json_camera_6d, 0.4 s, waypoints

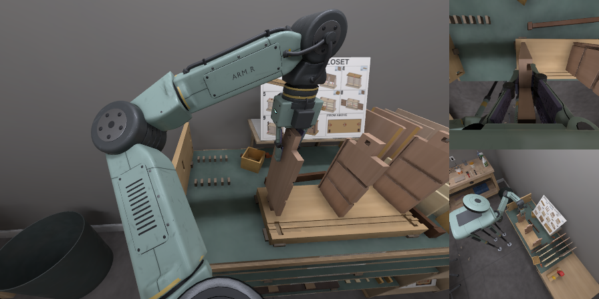R 155 13 396, 2 81 58, 100 -5 3, 14. Base. Camera 509, 0 -80 -60
{"arm": {"position": [0.155, 0.013, 0.396], "rotation": [-0.060, -0.581, 0.812, 0.998, -0.054, 0.035], "gripper": 0.014}, "base": [0.000, 0.000, 0.000]}

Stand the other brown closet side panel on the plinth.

{"arm": {"position": [0.155, 0.021, 0.401], "rotation": [-0.052, -0.576, 0.816, 0.998, -0.050, 0.028], "gripper": 0.000}, "base": [0.000, 0.000, 0.000]}
